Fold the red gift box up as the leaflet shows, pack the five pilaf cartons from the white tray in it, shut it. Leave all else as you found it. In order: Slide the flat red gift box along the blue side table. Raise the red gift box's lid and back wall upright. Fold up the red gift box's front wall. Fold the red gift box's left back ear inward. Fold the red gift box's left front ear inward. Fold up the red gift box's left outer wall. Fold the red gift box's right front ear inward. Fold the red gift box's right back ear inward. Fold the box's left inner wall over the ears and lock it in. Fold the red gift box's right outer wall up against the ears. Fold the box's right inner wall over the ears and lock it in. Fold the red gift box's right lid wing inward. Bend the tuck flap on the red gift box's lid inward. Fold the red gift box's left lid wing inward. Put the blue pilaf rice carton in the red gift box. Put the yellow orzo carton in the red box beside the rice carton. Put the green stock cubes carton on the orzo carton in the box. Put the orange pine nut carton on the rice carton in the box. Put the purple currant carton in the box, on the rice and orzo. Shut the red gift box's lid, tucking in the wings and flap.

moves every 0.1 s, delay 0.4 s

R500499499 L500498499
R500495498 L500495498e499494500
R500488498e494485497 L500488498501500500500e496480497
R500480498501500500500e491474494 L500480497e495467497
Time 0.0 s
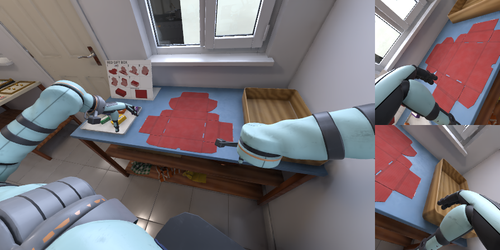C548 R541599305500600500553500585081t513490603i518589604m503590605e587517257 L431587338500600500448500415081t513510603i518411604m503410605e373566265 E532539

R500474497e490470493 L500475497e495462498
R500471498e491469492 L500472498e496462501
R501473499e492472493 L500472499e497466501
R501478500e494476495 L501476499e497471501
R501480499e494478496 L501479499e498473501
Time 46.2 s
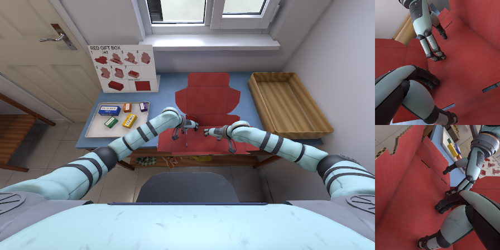C560 R535659321505599515409498542059t512504605i518575606m504576605e611596265 L503658330495600505405497468060t513497604i518424605m503425605e426610277 E500556

Ri503507499 L472496500495501500500m500501500
L481495502
L490496501
Ri502508499 L497498500499500501500
hold
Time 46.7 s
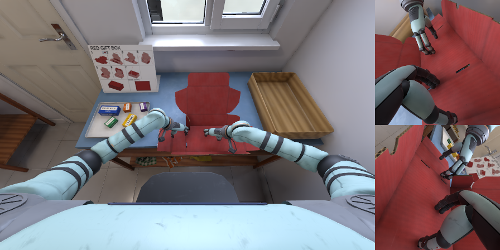C560 R535659321505599515409498542059t513503604i518574606m504576605e611596265 L488658323495600494405494471061t513497604i518424605m503423605e413608274 E500556

Rt503499501
Ri502508499 L499500499
L495499493502502500500
L489498485505505500500
Ri502506500 L481498474507508500500
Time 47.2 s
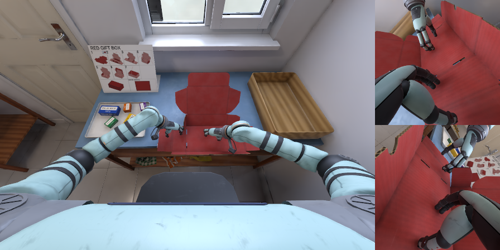C560 R535659321505599515409499542059t513503604i518575605m504576605e611596265 L483657324495600492404493471060t513497604i518424605m503424605e409606274 E500556

Rt502498500i501502500 L475498465510511501500
Rt501503500i500496501m500498500 L472498460511512501500e468496459
Rt501508500i499492501m500496500 L472498459511512501500e469493456
Rt501513500i500489501m500495500 L477499458509511501500e473490457
Rt502512500i500491501m500497500 L485501457506508501500
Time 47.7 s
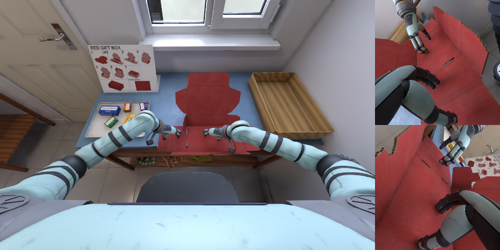C560 R535659321506599514409500542061t512503605i518577605m504576605e611596266 L478656317494600499403494478060t513497604i518424605m503424605e403606267 E500556

Rt502510500i500493500m499500500 L499504461503505501500
Rt502507500i501494500m500502500 L514506468
Rt502504500i501496500 L526504484500500500500
Rt502503500m500502500 L531501502
Rt502502500i501497501m500502500 L525499520498500500500e522515521
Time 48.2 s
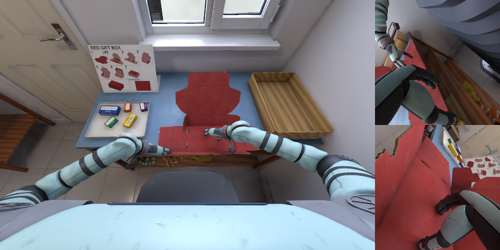C560 R535659321505599515409499542058t511503605i517576605m504571605e611596266 L465656295495598520400495497060t513497604i518424605m503424605e388602244 E500556

Rt502501501 L516497534496500500500e517507534
Ri501498501 L510495543493500500500e513500546
Rt502500500 L510493547491500500500e515495552
Rm500501500 L520493543489500500500e524496551
Rt502500500 L533494533488500500500
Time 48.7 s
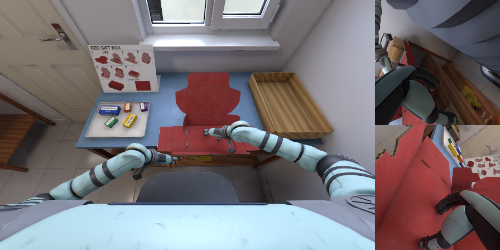C560 R535660321506599515409499542058t511505604i517577605m504574605e611597266 L476658290495598520400495498060t513497604i518424605m503424605e396610243 E500556

L542500515488500500500
L543504500490499500500
L536506488492499500500m500499499
Rt501500500 L526505484494500500500m500499500
L511503491
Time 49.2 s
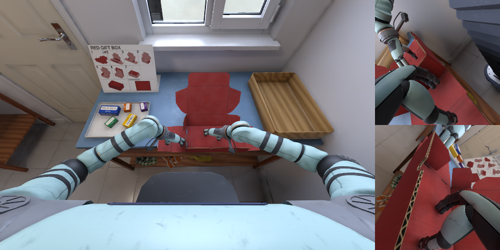C560 R535659321505599515409498542059t511504604i517576605m504575605e611596265 L486655310495600502400495500060t513497604i518424605m504425605e408608269 E500556

L497501502501500499500
L481500513505500500500i500499500
L469500518507500500500
L464499513508500500500m500501500e475497487
L465497504508500500500
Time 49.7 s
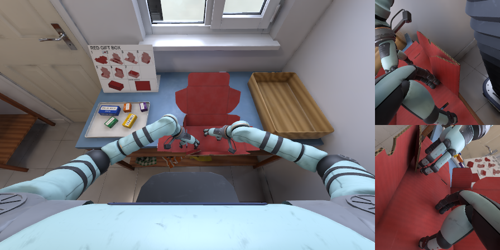C560 R535659321505599515409498542059t511504604i517576605m504575605e611596265 L502658306494599489400494500060t513497604i517425605m503424605e421610275 E500556

L471496495509500500500
L479496489512501499500
L487498485515501499500
L493499482517501499500
L495499481518501498500
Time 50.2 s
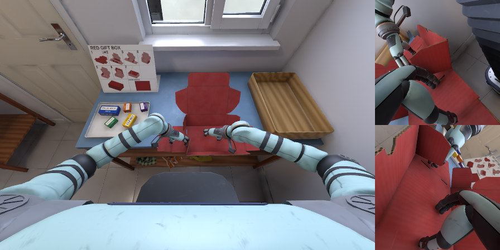C560 R535659321505599515409498542059t511504604i517576605m504575605e611596265 L487658312495600501400495499060t513497604i518424605m503424605e409609269 E500556

L494500481518501498500
L495500482518501499500
L495500482518501499500
L495501482518501498500e498499452
L495501483518501498500e500497453
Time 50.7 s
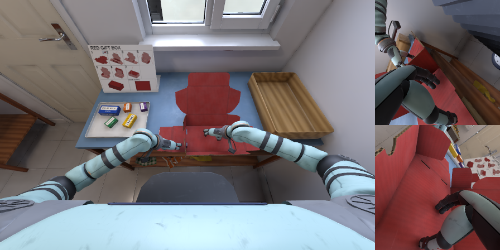C560 R535659321505599515409498542059t511504604i517576605m504575605e611596265 L479657304498595530400498500060t513497604i518424605m503424605e399611251 E500556

L495504486519501499500e501496458
L495509489519501499500
L497514494518501498500
L498518499517501498500
L499520504513500499500
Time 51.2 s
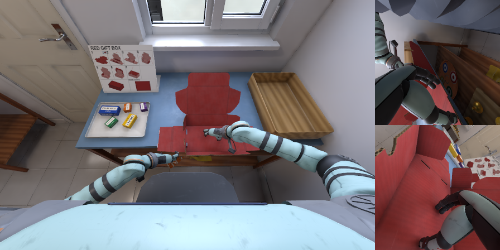C560 R535660321505599515409498542059t511504604i517576605m504575605e611596266 L476657295502579561400501502060t513497604i518424605m503424605e397611226 E500556

L499519511508500499500
L500514519504500500500
L500508524
L501503521
L501500515
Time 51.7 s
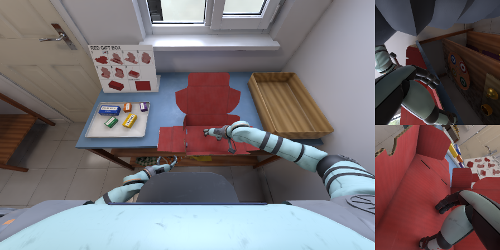C560 R535660321505599515409498542059t511504604i517576605m504575605e611596266 L474664293505556583400503504060t513497604i518424605m503425605e401611213 E500556

L500499508
hold
hold
Lm499500500
L500499502
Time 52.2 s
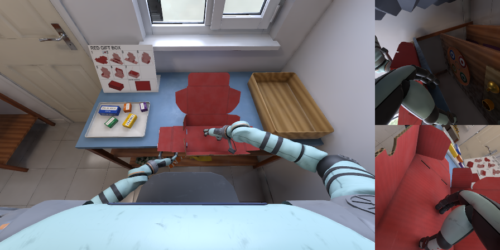C560 R535660321505599515409498542059t511504604i517576605m504575605e611596265 L474669303505553585400503504060t513497604i518424605m504424605e403614221 E500556

L499496502
L498491503498501499500
L497484504494502498500
L498477505490502498500
L501473506487503497500m498502500
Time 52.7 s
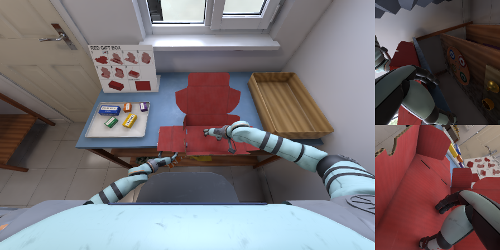C560 R535660321505599515409498542059t511504604i517576605m504575605e611596266 L474668303505553585400503504061t513497604i518424605m504424605e403614222 E500556

L505473506484504496500
L509476506482504496500
L513480507482503496500m498500500
L515484507482503496500
L517487506482503495500m499499500
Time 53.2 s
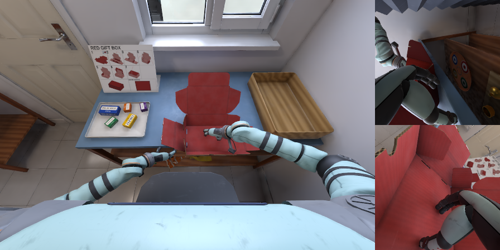C560 R535660321505599515409498542059t511505604i517576605m504575605e611596266 L474658305511565575401507508060t513497604i518424605m504425605e393608231 E500556

L517489505482503496500
L515492505484502496500m500498500
L508496503489502497500e502492521
L500500500494501498500e498493509
L488507496497500499500
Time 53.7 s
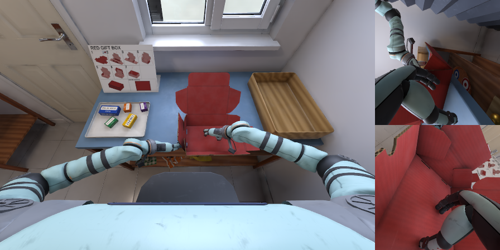C560 R535660321505599515409498542059t511504604i517576605m504575605e611596265 L481650306520584550402517510060t513497604i518424605m502426605e388600254 E500556

L478512491
L477514483m501499499
L482512476
R504507499 L493500472499500502500
R504505499 L505487473498500503500m501500500
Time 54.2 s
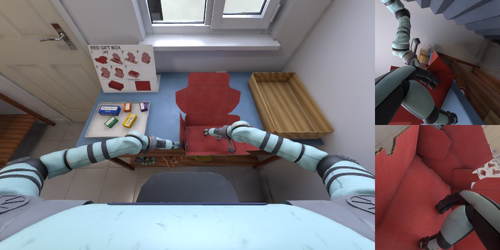C560 R535659321505599515409498542059t511504604i517576605m504575605e611596265 L480651305525590537403523509060t513497604i518424605m502424605e387594263 E500556

R503497499 L517475480497500503500
R504488499e503497499 L527467489496499504500m500501501
R506476499500499499500t501498500i500499500 L533467500496498505500
R509469496499498500500 L536472510497498505500e533523526
R517464494498498500500 L539480519497499504500e539520538
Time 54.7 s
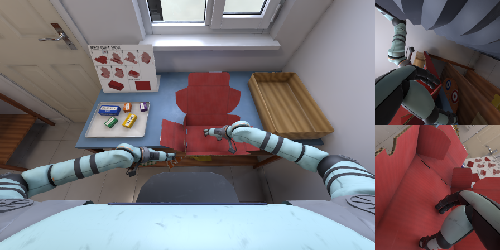C560 R535659320505599514409499542059t512505604i517577605m504575605e612596265 L476651292522591535402520509061t513497604i518424605m504424605e381592252 E500556

R526463493497497500500 L540488527496499504500e543513545
R534468493497496500500 L538494533496499504500e543506545
R541474493497495500500 L535499536496499505500e542500540
R546484494496495500500 L532506536496498505500e540497535
R548492497496496500500 L529511536497498504500e538495530
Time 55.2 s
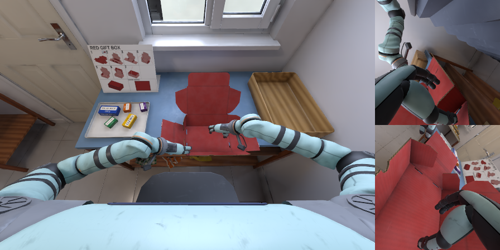C560 R541645318506599513408500539060t513503604i517575606m504575605e618588265 L495637296514595528401513505060t513497604i518424605m503425605e395603261 E500556

R546497499497497500500 L523521532497499504500e534497521
R541498500498497499500 L518529528497499504500e531500512
R527498500 L511534520498499502500
R513499500499499500500 L505536511499499501500
R504499499499499500500 L500531504
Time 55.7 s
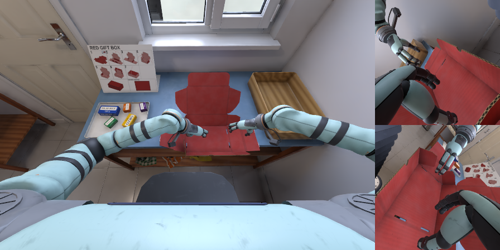C560 R565636316505600507405502531060t513503604i517575606m504575605e630566258 L513641315504598521400504502060t513497604i518424605m503425605e418604282 E500556

L498524501
R499498499 L498515500
L498509499
L498509500
R500500501
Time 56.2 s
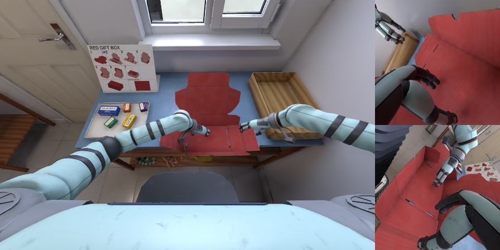C560 R575636316505600505404503528060t513503604i517575606m504575605e632560254 L517658323500599517400500500060t513497604i518424605m503425605e430605284 E500556

Lt501499501i502498501
hold
R500499499 Li503498501
R505504495501498500500 L497509500500500502500t501498501i503497501
R511510490502495499500
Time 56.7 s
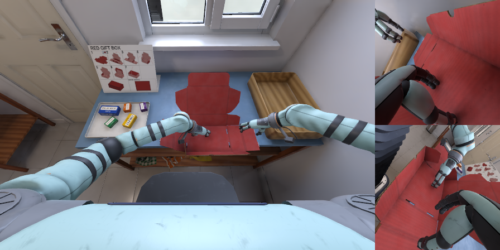C560 R576636317505600505404503529060t513503604i517575606m504575605e632561255 L518660324502598518400502500060t512498604i516426605m503425605e431606284 E500556

R518518482504492499500 Li503497500
R525524475505489498500 Lt501499500i503496500
R528527472506487498500
R527527471506487498500
R523524468505489498500
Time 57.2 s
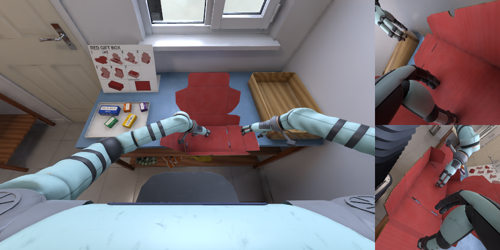C560 R579639313505600508403503524060t513503604i517575606m504575605e633561253 L518659324502598517400502500060t512497605i517426606m503425605e431606284 E500556

R516520465504492499500 Li504495500
R502514465502495499500
R488509469 Lt502498500
R476504483 Li504495499
R469501499
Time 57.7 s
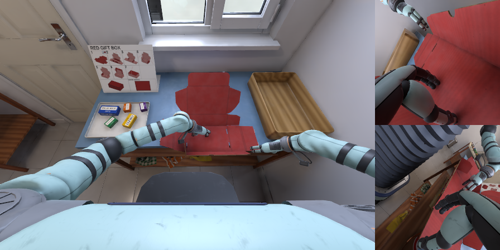C560 R593654297505598520400505503060t513503604i517575606m504575605e634563240 L518659324502598518400502500060t512497605i517426606m503425605e431606284 E500556

R474499518499500500500 Li504495499
R484497532497500500500 Lt501499500
R490494542494500500500 Li504495500
R490493547491500500500
R480493542489500500500
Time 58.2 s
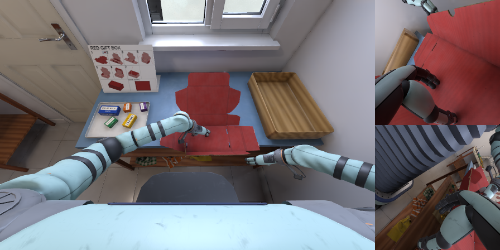C560 R583658288505598521400505500060t513503604i517575606m504575605e635564236 L518660324501598518400501500060t513497604i518425605m503425605e431606285 E500556

R468494533488501500500m499501500
R460498517488501499500
R457503502489500499500 Lt501498500
R463505489492500500500m499501500
R472505482494500500500m500501500 L498509499i503494501
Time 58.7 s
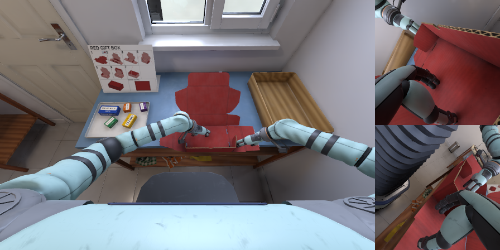C560 R574655309505600506400505499060t513503604i517575606m504575605e629574254 L518660324501598518400501500060t513497604i518425605m503425605e431606284 E500556

R486503488
R501502499i501502499
R516501511503500501500
R529500518506500501500 Lt500499501
R536498515508500500500 Lt500500501i503495499
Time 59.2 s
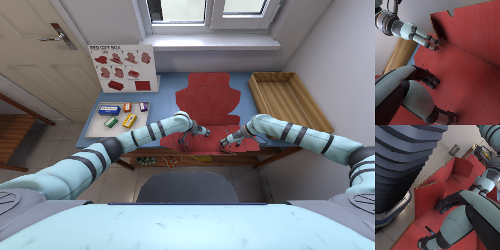C560 R556658306506599489400506498060t513503604i517574606m503576605e621582266 L518659324502598518400502500060t513497604i518424605m503425605e431606284 E500556

R538497510507500500500m500499500
R537495512505500500500
R535494519503500500500 Li503494499
R532494529
R529494534i500499501
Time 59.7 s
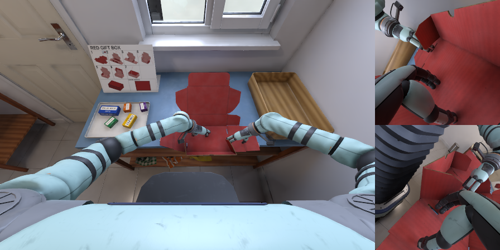C560 R568658313505600498400505498061t513503604i518576605m503576605e623580263 L518659324502598517400502500059t513497605i518425606m503425605e431606284 E500556

R522496529
R515497520 Lt499500500
R508497510e497497508
hold
hold
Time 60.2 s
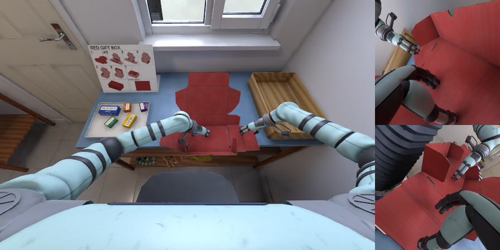C560 R586655326504600502400504499061t513503604i518576605m503575605e623579265 L518659324501598517400501500060t513497605i518425605m503425605e431606284 E500556

R499500500 Lt499500499i503493500
hold
R501499502499503500500
R502499505497507499500
R503499507495511499500
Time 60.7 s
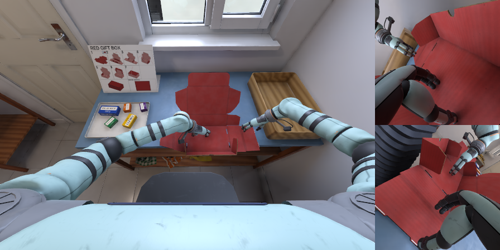C560 R589655330505600502400505499060t513503604i518575606m503575605e621578269 L518660324501598518400501500060t513497605i518425605m503425605e431606284 E500556

R505498510494514500500
R506498511493515500500 Li502494499
R506499511492516500500
R505499512492516500500 Lt499500501
R504499514493516500500
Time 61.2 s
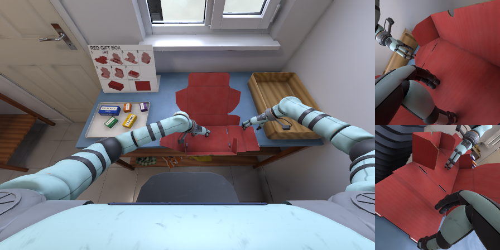C560 R590655332506600496401506511060t513503604i518575606m503575605e621578270 L518660324502598517400502500060t513497604i518424606m503425605e431606284 E500556

R503500520494513499500
R500502527496509499500
R491503531498505499500 Li503493500
R482504529 Lt499500500
R473503515
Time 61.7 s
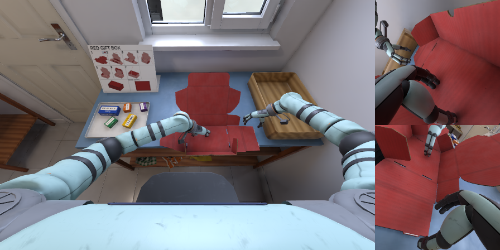C560 R593655339502598480408509539060t513503604i518575606m503575605e617579276 L518660324501598518400501500060t513497604i517425605m503425605e431606284 E500556

R470502500501498500500
R477500488501495500500e510498493 Lt499501500
R487498479501491500500
R496497473501488500500
R501497469503488500500
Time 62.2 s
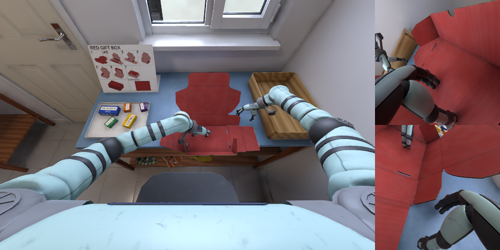C560 R584657351501597477411511544060t513503604i518575606m503575605e604582288 L518660323501598517400501500059t513496605i518424605m503425605e432606284 E500556

R497496463505491500500
R490495460507495501500
R477495465509498501500i500501499
R464498474509500501500
R457502490509501501500 Lt499501500
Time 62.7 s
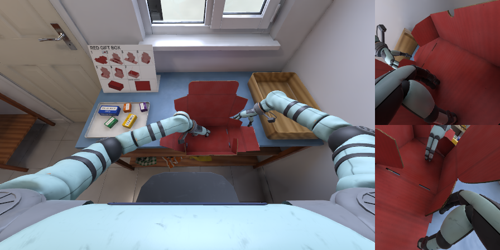C560 R579656338506598482405511528060t513503604i518575606m503575605e613580280 L518660324501598517400501500060t513497605i518425605m503425605e431606284 E500556

R458506505509502501500m500501500e490510508
R466507514508501501500i500500501
R477506515506501500500
R492503506m501502500
R507500495499500500500i500499500
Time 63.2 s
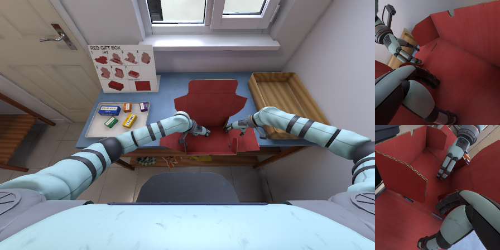C560 R563656326506600499404506528060t513503604i518576605m503575605e621579269 L518660324501598518400501500060t512497605i517425605m503425605e431606285 E500556

R522499487495498500500
R532498484492498500500 Lt499502500
R536498489492498500500 Lt499502499i504492499
R535497497493499500500m499500500
R527496501495499500500m499499500
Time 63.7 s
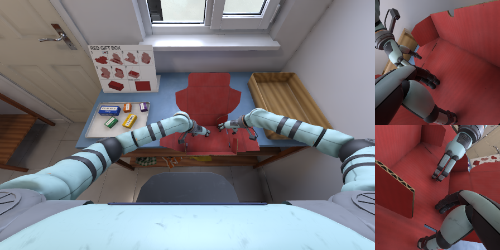C560 R558658328505600504404504529061t513503604i518576606m504576605e618582272 L518660324501598517400501500060t513497605i518425605m503425605e432606284 E500556

R518495501
R509496501 Lt499502500
R503498500
hold
hold
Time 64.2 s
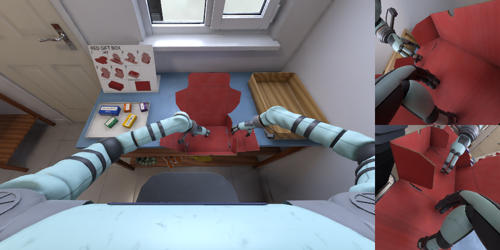C560 R575657324505600492404507526061t513503604i518575605m503576605e623578267 L518660324502598517400502500060t513497604i518424605m503425605e431606284 E500556

Lt499502501
Rt500498500i500502500m500502500
R501498499498502502500t500493500i500508500m500508500 Li503493500
R503497499497504504500t500488500i500513499m500513500
R504495500495507507500t500489499i500511499m500512500 Li502495500
